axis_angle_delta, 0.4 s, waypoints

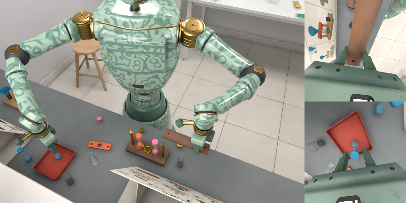R 535 -320 98, 0 0 -100, -51 -86 0, 43. L 487 313 179, 0 1 -100, -95 30 0, 43. Base. Camera 989 220 1002, -65 -12 -75, -15 99 -2

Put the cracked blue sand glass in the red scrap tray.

right position: 0.0 0.0 0.5; gripper: 4.6
left position: 0.0 0.0 0.0; rotation: -0.96 0.28 -0.04 0.1; gripper: 3.3
base: 0.0 0.0 0.0
